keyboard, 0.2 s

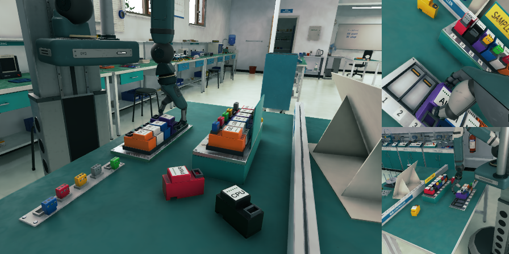R -73 276 839, -40 90 20, 84 44 -32, 56, tips 15 13 124, 21 85 125, 4 85 125. Base. Camera 1128, 1 34 94, 100 -3 0

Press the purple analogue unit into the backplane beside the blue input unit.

> x15
